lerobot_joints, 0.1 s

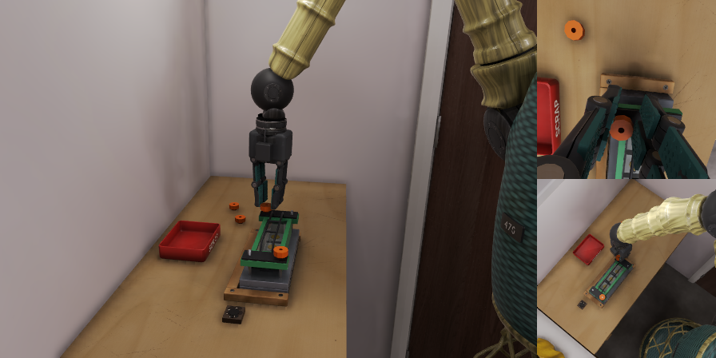R joints 157 6 -5 127 -7 -28 112, 577 -282 986, 2 1 -100, -92 39 -1, 24. Torso joints 609. Camera 631 663 1364, -5 -94 -34, -100 5 1
{"j1.pos": 156.9, "j2.pos": 6.0, "j3.pos": -4.5, "j4.pos": 127.3, "j5.pos": -6.6, "j6.pos": -28.5, "j7.pos": 112.1, "grip.pos": 21, "t1.pos": 609.0}

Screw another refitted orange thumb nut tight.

{"j1.pos": 157.0, "j2.pos": 3.1, "j3.pos": -5.9, "j4.pos": 127.7, "j5.pos": -0.8, "j6.pos": -28.6, "j7.pos": 120.4, "grip.pos": 19, "t1.pos": 608.6}
